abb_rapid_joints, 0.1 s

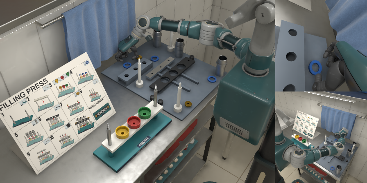R joints 75 28 -74 46 101 -61 -50, 714 -136 42, -1 -1 -100, 51 86 -1, 29, tips 16 17 107, 16 77 107, 6 43 75, -10 40 66, -22 39 60. Torso joints 639. Base. Camera -165 815 1036, 48 -56 -68, -77 -64 -1
MoveAbsJ [74.7,27.6,-73.9,46.4,101.1,-61.2,-49.6], vmax, fine, tool0;
g_MoveTo 28.8;
Set_thumb [16.0,16.5,106.7];
Set_index [16.1,77.1,107.2];
Set_middle [6.2,43.5,74.5];
Set_ring [-9.9,40.4,66.2];
Set_little [-21.7,39.4,59.9];
Set_torso [639.1];
Set_base [0.0,0.0,0.0];

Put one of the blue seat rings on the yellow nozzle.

MoveAbsJ [74.4,27.3,-73.8,45.7,100.9,-60.8,-50.1], vmax, fine, tool0;
g_MoveTo 28.5;
Set_thumb [15.9,16.1,106.4];
Set_index [15.9,77.1,107.0];
Set_middle [6.2,43.5,74.6];
Set_ring [-9.9,40.4,66.3];
Set_little [-21.4,39.1,59.5];
Set_base [-0.1,0.0,0.0];
